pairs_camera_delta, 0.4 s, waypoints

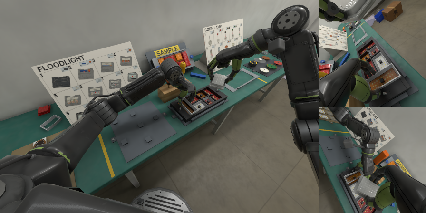R 237 -114 486, 0 66 75, -87 -37 32, 41, tips 15 18 124, 24 73 125, 6 75 125, -10 43 56, -22 42 51. L 129 -26 621, -3 70 71, -85 35 -39, 39, tips 15 -20 124, 23 -74 125, 6 -74 125, -10 -43 56, -22 -42 51. Base. Head 12 48. Camera 507, 0 -67 -75

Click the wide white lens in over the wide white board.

R: position x=+0 y=+0 z=+0 rotation rx=+0.0 ry=+0.1 rz=-0.1 grip=-15 thumb thumb_x=+1 thumb_y=+11 thumb_z=-2 index index_x=-1 index_y=-5 index_z=-1 middle middle_x=+0 middle_y=-9 middle_z=-3 ring ring_x=+0 ring_y=+0 ring_z=+0 little little_x=+1 little_y=+0 little_z=+0 | L: position x=-1 y=-1 z=+1 grip=-15 thumb thumb_x=+1 thumb_y=-11 thumb_z=-2 index index_x=+0 index_y=+5 index_z=-1 middle middle_x=+0 middle_y=+5 middle_z=-1 ring ring_x=+0 ring_y=+1 ring_z=+0 little little_x=+0 little_y=+0 little_z=+0 | base forward=+0 left=+0 turn_left=+0.0
